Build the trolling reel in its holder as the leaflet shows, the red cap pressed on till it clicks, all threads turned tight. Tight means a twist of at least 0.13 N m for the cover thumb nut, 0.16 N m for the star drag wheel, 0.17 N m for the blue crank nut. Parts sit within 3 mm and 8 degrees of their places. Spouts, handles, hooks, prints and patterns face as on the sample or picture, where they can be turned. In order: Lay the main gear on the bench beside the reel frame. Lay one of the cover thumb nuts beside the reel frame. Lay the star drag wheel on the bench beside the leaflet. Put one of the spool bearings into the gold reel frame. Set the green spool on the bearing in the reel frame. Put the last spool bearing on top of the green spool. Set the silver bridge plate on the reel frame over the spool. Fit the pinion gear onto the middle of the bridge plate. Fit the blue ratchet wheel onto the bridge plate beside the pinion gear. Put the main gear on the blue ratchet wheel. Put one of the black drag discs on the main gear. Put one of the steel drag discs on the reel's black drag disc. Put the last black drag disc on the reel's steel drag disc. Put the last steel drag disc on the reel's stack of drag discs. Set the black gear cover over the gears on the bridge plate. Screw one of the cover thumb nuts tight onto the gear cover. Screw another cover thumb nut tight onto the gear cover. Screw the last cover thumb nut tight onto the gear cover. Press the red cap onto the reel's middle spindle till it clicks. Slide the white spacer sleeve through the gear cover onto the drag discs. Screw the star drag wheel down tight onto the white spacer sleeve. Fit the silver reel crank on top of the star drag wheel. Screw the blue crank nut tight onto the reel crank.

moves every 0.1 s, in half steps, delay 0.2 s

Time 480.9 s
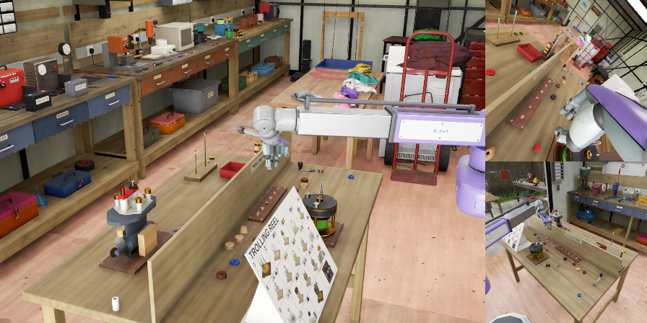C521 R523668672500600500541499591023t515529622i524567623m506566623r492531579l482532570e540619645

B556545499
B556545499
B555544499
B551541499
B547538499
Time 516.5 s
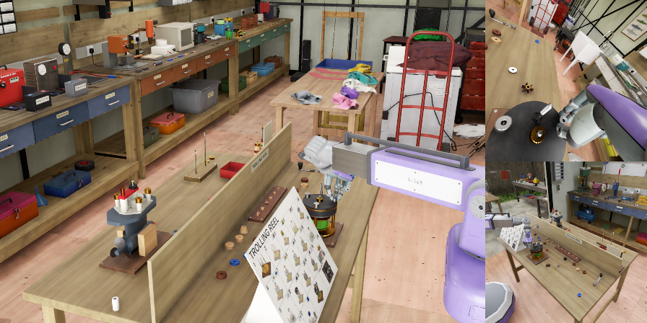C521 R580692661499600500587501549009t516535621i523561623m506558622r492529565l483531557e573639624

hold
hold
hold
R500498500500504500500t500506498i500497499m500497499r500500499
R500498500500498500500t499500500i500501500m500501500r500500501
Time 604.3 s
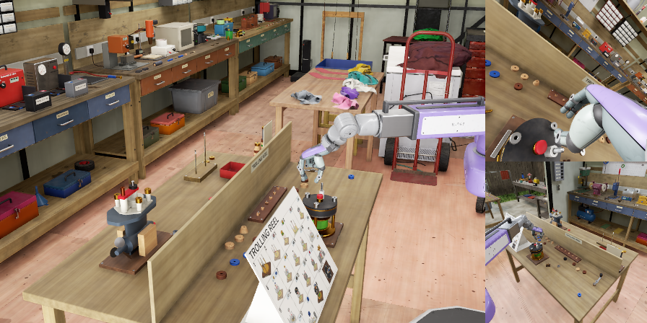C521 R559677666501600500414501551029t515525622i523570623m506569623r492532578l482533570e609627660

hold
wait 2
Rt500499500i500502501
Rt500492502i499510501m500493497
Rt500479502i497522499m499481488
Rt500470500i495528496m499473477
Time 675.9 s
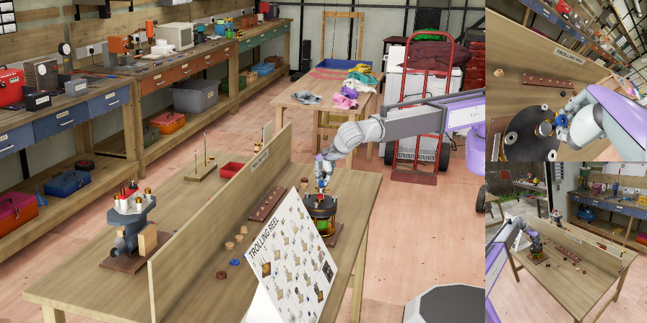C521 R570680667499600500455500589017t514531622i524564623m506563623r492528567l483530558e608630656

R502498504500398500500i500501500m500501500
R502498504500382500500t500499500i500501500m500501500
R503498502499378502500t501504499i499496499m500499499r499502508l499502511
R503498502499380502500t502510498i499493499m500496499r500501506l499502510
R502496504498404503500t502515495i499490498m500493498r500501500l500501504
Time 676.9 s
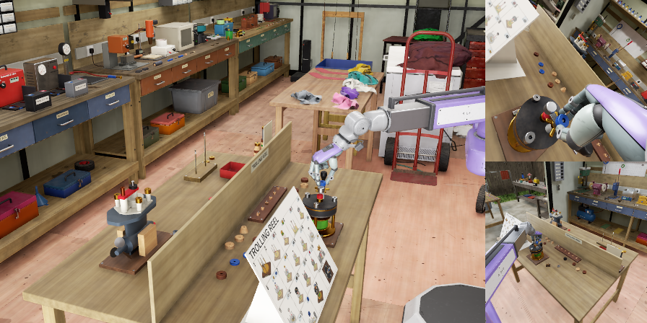C521 R570681668500600500401500489016t515532622i524564623m506563622r492530573l483531564e621630683

R502496501502622501500t502511496i499491498m500494498r500499496l501500496
R501496503502624501500t502513496m500493498r500500496l500500497
R501496503502598501500t501507498i499496499m500497499r500500499l500500499
R501496503503556499500t500501500i500501500m500501500r500500502l500500502
R503496502501496498500t500500499
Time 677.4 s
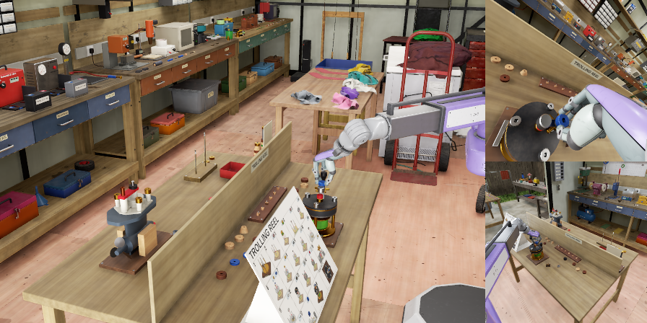C521 R570681667499600499435500576016t514532622i525564623m506563622r492528567l483531558e613630661

R503498502501438498500i500502501m500502500
R502498504500398500500t500500499
R502498504500384500500t500499500i499502500m500502500
R502498504499380502500t501501500i499497499m501500500r499503509l499501511
R502498504497378501500t502507499i499494499m500497499r499502507l499501510
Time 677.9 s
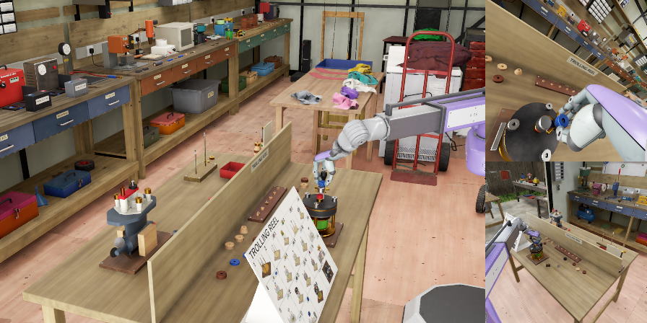C521 R570681667500600500427500568020t514530621i525566623m506566623r492528569l483531560e615630663

R501496503498402503500t502512497i499491498m500494498r500501501l500501505
R501494503498442503500t502514496i498490498m500493498r500499496l501500497
R502496501499502502500t501513495m500494498
R502498501498562499500t501511496i499493498m500496498r500499496l501500496
R503498499500602500500t500509497i499494499m500497499r500499496l501500496
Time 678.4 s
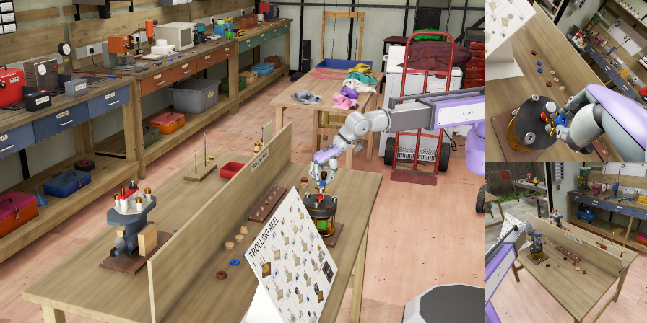C521 R570681668500600500400500490017t515532621i524564623m506564622r492530574l483532566e621630683

R500496500500618500500t501509497i499493499m500496499r500499496
R500496500502622501500t502510497i498492499m500495499r500499496l501500496
R499496502502622501500t502512496i498491498m500493498r500499496l500500497
R502496501502598501500t501507498i499497499m500497499r500500499l500500499
R502496501503558499500t500501500i500501500m500501500r500501502l500500502
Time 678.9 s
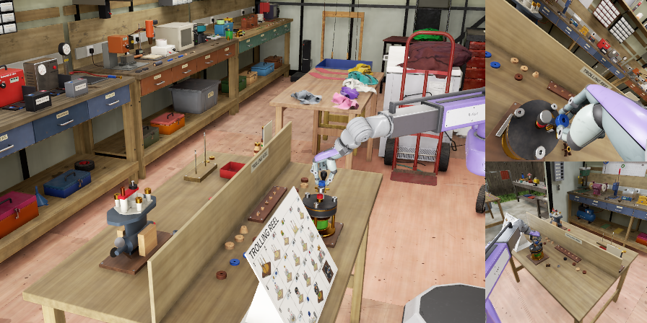C521 R570681667500600499421500561016t514532621i524563623m506564622r492529569l483531560e617630665

R502496504501498498500t501500500i500502500m500502500
R502498504501438498500t501500500
R502498504500398500500t501500499i500501500m500502499
R503498502500382500500t500500499i500502500m500502500
R502498504499378502500t500501500i500497500m500497500r499502508l499501510
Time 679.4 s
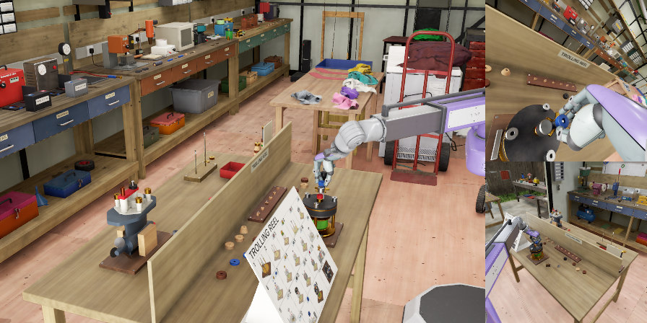C521 R570681667500600500441500581020t514530622i524565623m506566623r492529570l483531560e611630659

R502498504499378502500t500499501m500497501
R502496504498402503500i499498500m500496501l499501509
R501496503496444502500t501503499i499497499m500500499l500501503
R502496501497502501500t501509497i499495499m500497498r501499497l501500499
R503498499498562499500t502515495i499492498m500495497r501499496l501499496
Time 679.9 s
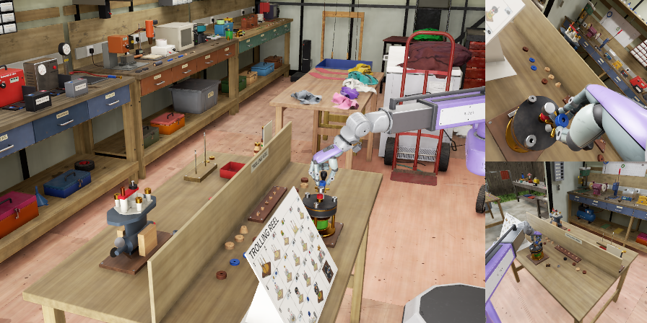C521 R570681668500600501400500497021t515529622i524565623m506565623r491531578l482532569e621630681

R503498499500602500500t501510497i499494499m500496499l502499496
R500498500502620501500t502510497i499493498m500495498r500499496l501499496
R500496500502622501500t503511497m499494498r500499496l501500496
R500496500502622501500t503513496i498492498r500499496l501499496
R502496501502596501500r500499496l501500496
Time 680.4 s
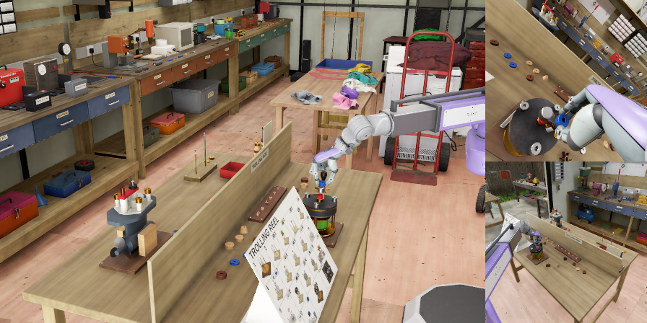C521 R570681667500600499406500535018t514532621i524564623m506565622r492530575l483531566e619630670

R501496503503554499500m500493498r500499496l501500496
R501496503501518498500r500499496
Rt503512496m500495498r500499496l500500498
Rt502510497i499494499m500497499r500499496l500500498
Rr500500496
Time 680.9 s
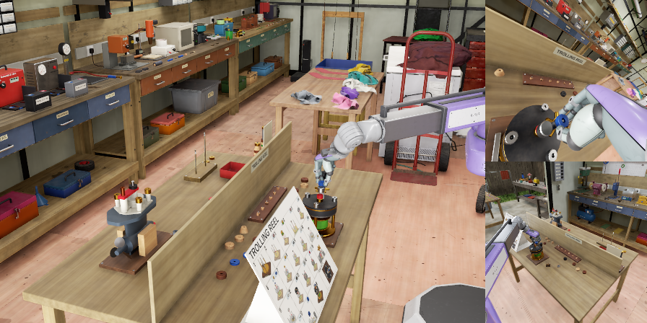C521 R570681667500600500455500589017t514531622i523564623m506564622r492529569l484531559e608630656

hold
Rt501505498i500497499m500498499r500500499
R502498501500502500500t500501500i500500499m500499500r500500501l500500501
R502498501500480500500t500499500i500501500m500501500
R502498501500436500500r500500501
R503498502499398502500t500499500i500501501m500501500
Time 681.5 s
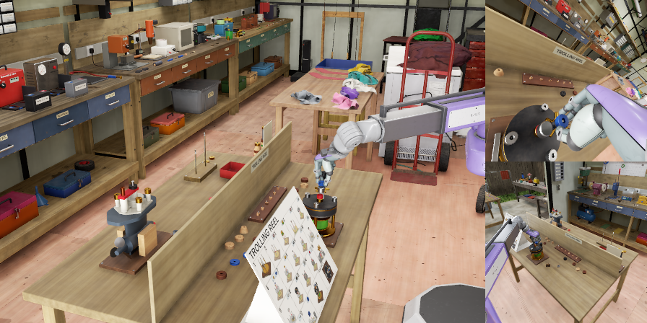C521 R570681667500600500456500590019t514530622i524564623m506564623r492528566l484531557e608630656

R504498505499382502500i500501500m500502500
R504496505499380502500t501501500i500497500m500497500r499503511l498502514
R503496502499380502500t501506498i500496499m500497499r499503510l499502513
R501496503499402502500t502512497i499493499m500495499r499502504l499501508
R501496503498444503500t502515495i499491498m500493497r500499496l501500497
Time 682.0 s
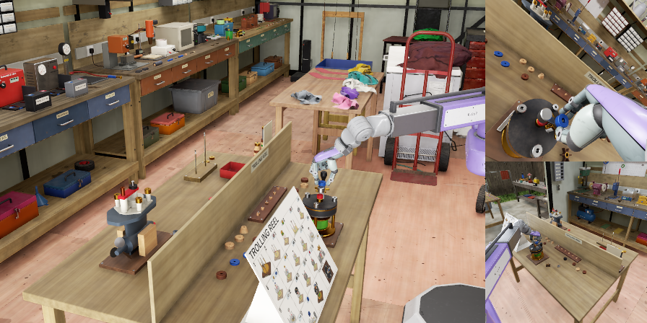C521 R570681668501600501406500533022t514529622i524566623m506566623r492528569l483531560e620630672

R502498501497502501500r500499496l501499496
R503498499498562499500t501512496m500496498r500499496l502500496
R503498499498602499500t501510497i499493499m500497499r500499496l501500496
R500498500499620502500t502511496i498492498m500495498r500499496
R500498500502622501500t503513496i498491498m500494498r500499496l501500496
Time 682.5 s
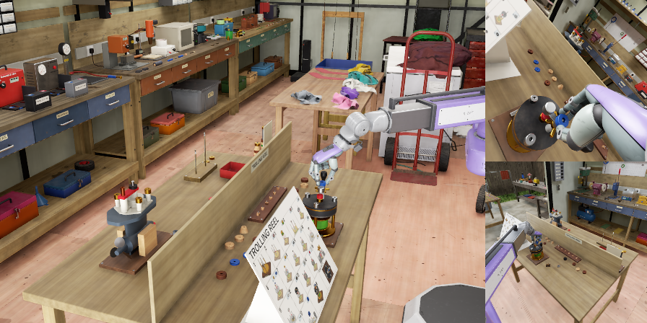C521 R570681668500600500400500505016t514532621i524564623m506563622r492530573l483531564e621630679

R500498500503624499500r500499496l500500496
R502496501503600499500t502507498i499496499m500497499r500500499l500500499
R502496501502558501500t500501500i501500500m500501500r500500502l500500502
R501496503502498501500t500499500i500501500
R501498503500438500500i500501500m500501500
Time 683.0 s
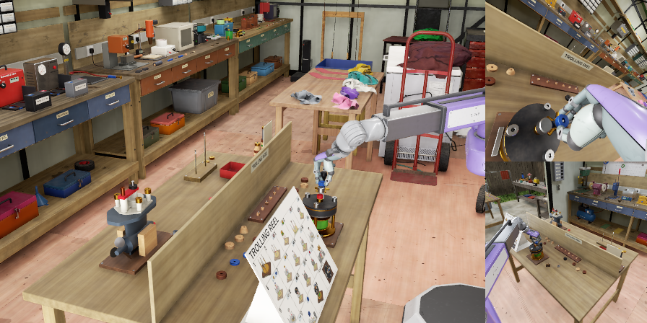C521 R570681667500600499443500582016t513532621i524564623m506563622r492528568l483531558e610630658

R502498504500398500500t501499500i500501500m500501500
R505498503500384500500i500502500m500502500
R503498502500380500500t502501500i499499500m500501500r500503507l499501510
R502498501499378502500t502507498i499496499m500497499r500503506l499501509
R500496504498402503500t502512496i499492498m500494498r500501501l500500504
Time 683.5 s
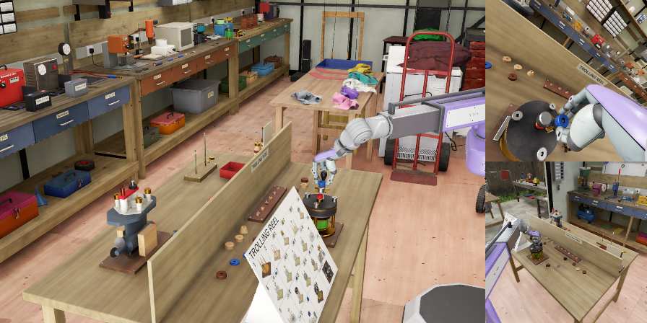C521 R570681667500600500415500552021t514530622i524566623m506566622r492528571l483531561e618630668

R500494504498442503500t502515495i499491498m500492498r500499496l501499496
R501496503497504501500m500494498l502499496
R502496501498562499500t500514496r500499496l502500496
R503496499500602500500r500499496l501500496
R502496501502618501500r500499496
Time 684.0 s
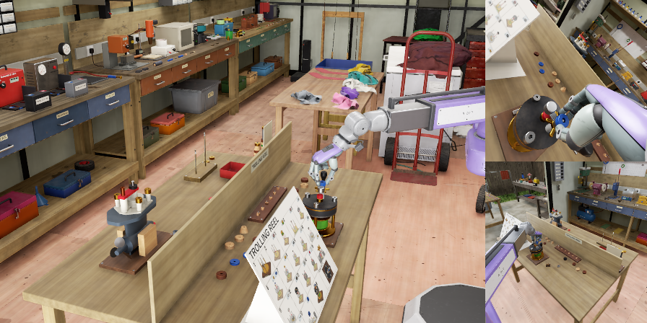C521 R570681668500600500400500493017t516532621i524564623m506564622r492530573l483531564e621630682

R501496503502622501500r500499496l500500497
R501496503502622501500t501512495r500499496l500500497
R501496503502598501500t500507498i499496499m500497499r500500499l500500499
R501496503503558499500t500501500i500501500m500501500r500501502l500500502
R502496504501498498500t501500500l500500502
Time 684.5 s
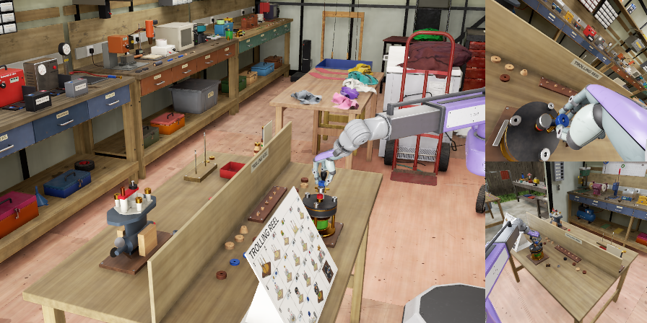C521 R570681667500600499428500569016t515533622i524565623m506564622r492528569l483531560e613630661

R502498504501436498500m500502500
R503498502500396500500t500500499i500501500
R503498502500380500500i500502500m500502500
R503498502499378502500t499501500i500497500m500498501r499502508l499502510
R501498503499378502500t500499500m500497501
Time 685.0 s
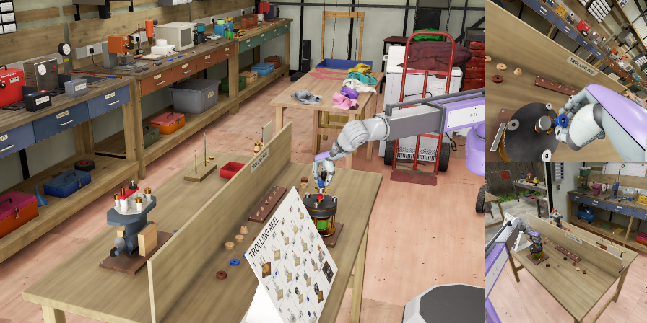C521 R570681667500600500434500575020t516530622i524566623m506566622r492529570l483530560e615630663

R501496503499402502500
R501496503499442502500t500503499i499498499m500499499r500501501
R502498501497502501500t501510498i499495499m500497498r500499497l501500499
R503498499497562501500t501515495i498493498m500494497r500499496l501499496
R503498499499602502500t501510497i499495499m500496498r500499496l502499496
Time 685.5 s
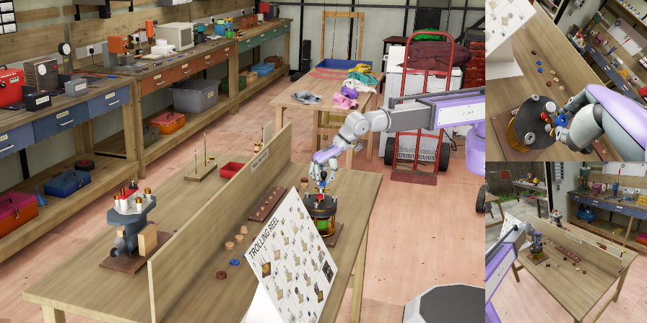C521 R570681668500600501400500490020t515529622i524564623m506565623r491531578l482532570e621630683

R502498501502618501500t502510497i499494499m500494498r500499496l502499496
R501498503502622501500t503511497i499493499r500499496l501500496
R499496502500622500500t503512496i499492498m499492497r500499496l501499496
R500496500502598501500m499493498r500499496l501499496
R502496501503554499500t502513495r500499496l501500496
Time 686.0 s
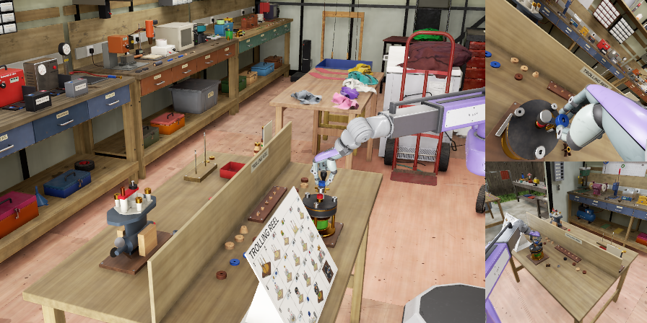C521 R570681667500600500415500553017t515532621i524564623m506565622r492530574l483531565e617630665

Rr500499496l500500497
Rt502511497i498495499m500495498r500499496
Rt502509497i498496499m500497498r500500496l500500498
R501496503500502500500t502506498i499497499m500498499r500500497
Rt500502500i500498500m500499500r500500501l500500501
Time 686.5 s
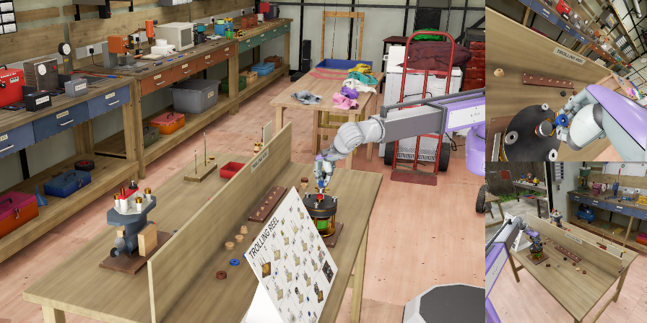C521 R570681667500600500455499589016t515532621i524563623m506564623r492529569l484530559e608630656

R501498503500496500500t500500499i501500500m500500501
R502498501500458500500t500500499
R503498502500414500500t500500499i500501500m500501500
R505498503500386500500i500502500m500501499
R502498504497380501500t500499501i499499500m501497500r499503510l499502512
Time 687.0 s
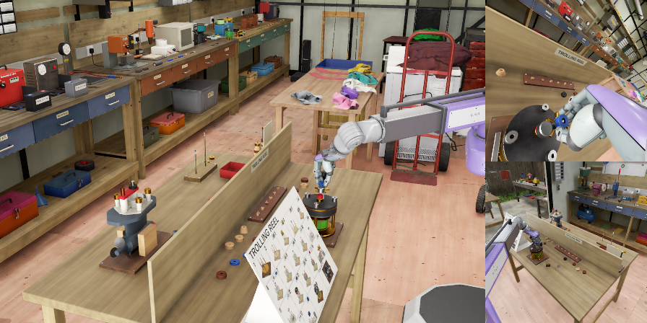C521 R569681667500600501448499585020t514530621i525564623m506565623r492528568l483530558e610630657

R502498504497380501500t501503499i499497499m501497499r499503509
R502496504499388502500t502512497i498492499m500492498r500502504l500501507
R502496501498422503500t502521492i498488497m499489495r500499496l501500498
R502496501498468503500t502521492i498487497m499488495r500499496
R503496499497534501500t501521492i498486496r500499496l501499496
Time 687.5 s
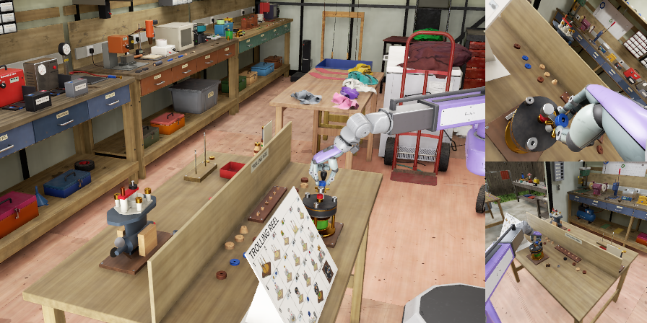C521 R570681668501600501400501505018t516531621i524565623m506564623r491531577l482532568e621630679

R504496498498586499500t502520492i498487497r500499496l501500496
R501496498500614500500t502519493i498488497m500491496r500499496
R501496498502622501500t503518493r500499496l501500496
R501496498502624501500t503516494i499490498m500492497r500499496l501500496
R502496501502614501500t503514495i499492498m500493497r500499496l500500497
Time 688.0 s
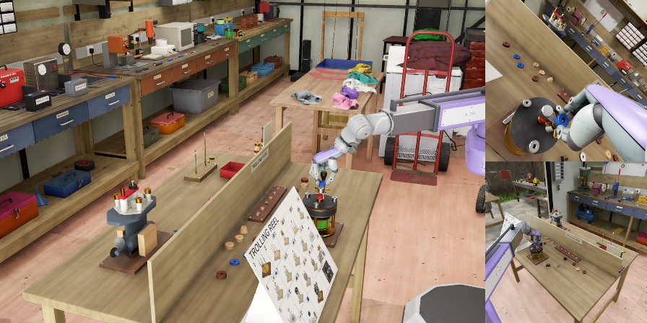C521 R570681668501600499406501534016t514532621i523563623m506562622r492529571l483531562e620630673

R502496501502576501500t503513496i499493498m500494498r500500496l500500498
R502496501503534499500t503512496r500500496
R502496501t503511497i499494499m500495499
Rm500495498r500500497
Rt502510497
